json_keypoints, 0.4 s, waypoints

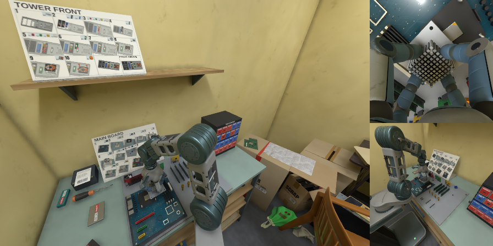R 479 46 99, 0 -1 -100, 100 8 0, 45, tips 0 -32 156, 32 0 157, 0 32 157, -32 0 157. Base. Camera 19 117 739, 76 -44 -48, -50 -87 0
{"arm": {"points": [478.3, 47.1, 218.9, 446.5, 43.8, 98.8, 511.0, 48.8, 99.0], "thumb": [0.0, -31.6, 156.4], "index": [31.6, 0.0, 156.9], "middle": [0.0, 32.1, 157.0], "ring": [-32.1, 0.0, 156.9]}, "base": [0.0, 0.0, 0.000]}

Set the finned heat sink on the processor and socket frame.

{"arm": {"points": [481.3, 99.3, 206.5, 456.1, 99.0, 86.5, 505.9, 99.4, 86.4], "thumb": [0.0, 0.3, 139.3], "index": [-14.3, 0.0, 125.9], "middle": [0.0, -13.9, 126.0], "ring": [14.8, 0.0, 125.9]}}
